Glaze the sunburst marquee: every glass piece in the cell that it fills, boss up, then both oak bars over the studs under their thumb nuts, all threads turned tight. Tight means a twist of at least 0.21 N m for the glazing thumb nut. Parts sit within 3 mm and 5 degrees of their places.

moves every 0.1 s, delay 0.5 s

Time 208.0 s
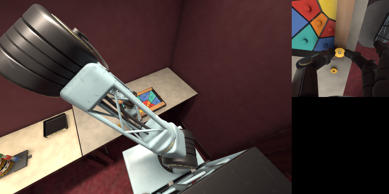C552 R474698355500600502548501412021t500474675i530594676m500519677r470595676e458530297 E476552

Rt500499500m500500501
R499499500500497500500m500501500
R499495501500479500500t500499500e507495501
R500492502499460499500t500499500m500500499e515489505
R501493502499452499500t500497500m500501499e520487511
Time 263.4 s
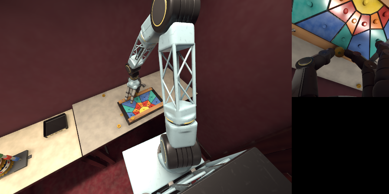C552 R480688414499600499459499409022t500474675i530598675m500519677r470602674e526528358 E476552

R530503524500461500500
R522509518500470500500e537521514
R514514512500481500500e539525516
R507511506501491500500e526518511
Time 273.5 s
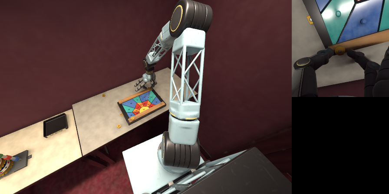C552 R507696436500600500407500463035t500469676i530622659m500528678r470625657e543538370 E476552

R499504500500452500500
R500503499500452500500
R500502500500453500500
R500503500499454501500
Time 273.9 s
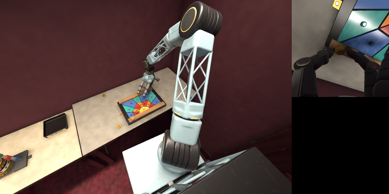C552 R506696437500600500459500409035t500469676i530622659m500528678r470625657e554542372 E476552

R500502500499460500500
R500501500500478500500
hold
R499500500500500500500
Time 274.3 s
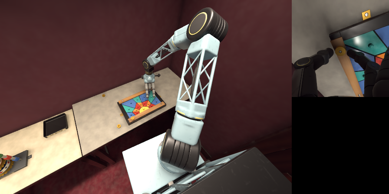C552 R506697436500600500531500405035t500469676i530622659m500528678r470625657e564548374 E476552

hold
hold
Rt500502500i500502498m500498500
Rt500504500m500496500
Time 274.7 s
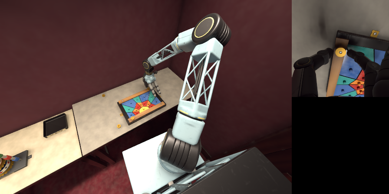C552 R506697437500600500564500423035t500469676i530622659m500528678r470625657e569552376 E476552

hold
Rt500504500i500503497m500496500
Rt500504500m500496500
R500500500500503500500t500504500m500501500
R500500500500519500500t500504500
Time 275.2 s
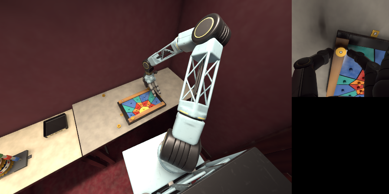C552 R506698437500600500563500423034t500470676i530622660m500527678r470625657e569552376 E476552

R500500499501537500500t500504500
R500499499501545500500t500507498i500502498m500487496r500497503
R501499500500547500500t500515494i500499501m500473490r500493506
R502500500500548500500t500523490i500495504m500464484r500493506
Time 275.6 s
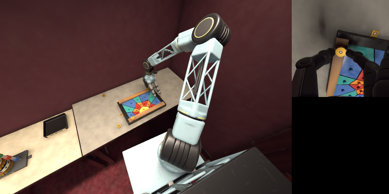C552 R506698437500600500563500422026t500475675i530621660m500524678r470625657e569552376 E476552

R503500500500549500500i500493505m500467485r500492506
R503499499500550500500t500523490i500492506m500467485r500492506
R504500499499551500500i500492506r500492506
R503500498499551499500i500492505r500492505
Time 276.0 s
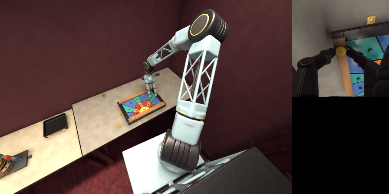C552 R506698437500600500513501401024t500476676i530620661m500523677r470624657e560546374 E476552

R503500497499551499500i500495504r500492505
R503502496499551499500t500520491i500498501m500472487r500492505
R503505497499552500500t500512495i500497501r500492505
R502505496499552500500t500513495i500498501m500474488r500492504
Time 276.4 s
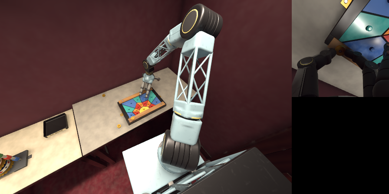C552 R506698437499600501442500419020t500477675i530613667m500520677r470615665e550542372 E476552

R501505496499552500500t500514494i500497502m500473487r500495503
R501505496499552500500i500495503m500472486r500496502
R500505495499552500500i500496502r500496502
R499505496499553500500i500498501r500498501
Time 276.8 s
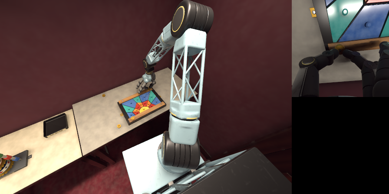C552 R506697437499600501401500483008t500484672i530607671m500516676r470605671e538538369 E476552

R498505496499553500500i500499500r500498501
R497504496499552500500i500498501r500498500
R496504497500552500500
R496504497500552500500i500497501
